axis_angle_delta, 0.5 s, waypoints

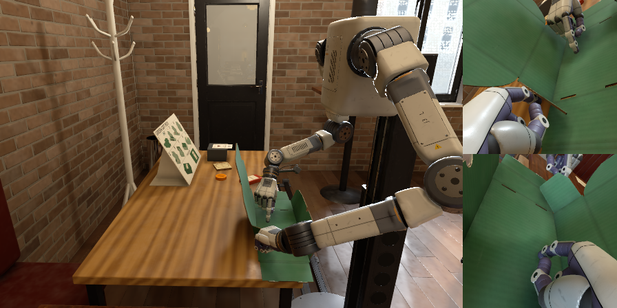R 298 -59 802, 4 12 -99, 32 94 13, 0, tips 32 78 94, 29 110 121, 5 40 64, -10 38 59, -22 37 54. L 320 240 835, 12 -24 -96, -44 85 -27, 0, tips 33 -78 94, 28 -109 121, 5 -41 64, -10 -38 58, -22 -37 54. Base. Camera 417 995 1413, 2 -94 -33, -100 -2 0

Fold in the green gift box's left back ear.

right position: -0.5 -0.9 -1.5; rotation: -0.97 0.23 0.13 4.2; thumb: 0.0 0.0 0.0; index: -0.3 -3.1 0.5; middle: 0.0 0.0 0.0; ring: 0.0 0.0 0.0; little: 0.0 0.0 0.0
left position: -3.4 -5.1 0.2; rotation: 0.38 0.23 0.90 14.4; thumb: 0.0 0.0 0.0; index: 0.0 -0.1 0.0; middle: 0.0 0.0 0.0; ring: 0.0 0.0 0.0; little: 0.0 0.0 0.0
base: 0.0 0.0 0.0
